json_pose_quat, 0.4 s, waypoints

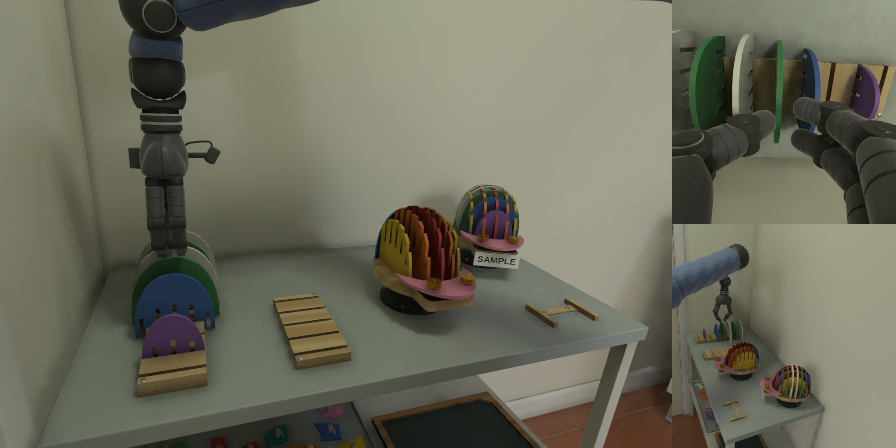R 885 130 959, -4 3 -100, -86 50 5, 14, tips 0 -19 177, 15 17 179, -15 18 178. Camera 266 432 1216, 62 -72 -32, -75 -66 5
{"arm": {"position": [0.885, 0.130, 0.959], "rotation": [0.012, 0.498, -0.867, -0.022], "gripper": 0.014, "thumb": [0.000, -0.019, 0.177], "index": [0.015, 0.017, 0.179], "middle": [-0.015, 0.018, 0.178]}}

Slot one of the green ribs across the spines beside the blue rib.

{"arm": {"position": [0.888, 0.128, 0.932], "rotation": [0.011, 0.498, -0.867, -0.021]}}
